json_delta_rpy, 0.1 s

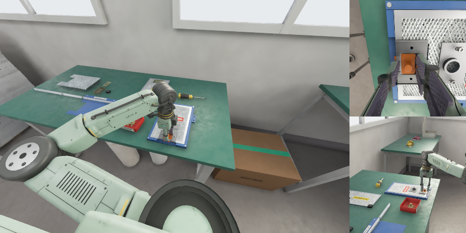R 553 130 40, 0 0 -100, 100 -1 0, 30. Base. Head 13 47. Camera 234 18 530, 67 16 -73, 23 -97 0

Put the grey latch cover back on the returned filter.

{"arm": {"position": {"x": 0.0, "y": 0.0, "z": 11.0}, "rotation": {"roll": 0.0, "pitch": 0.0, "yaw": 1.5}, "grip": 0.34}}
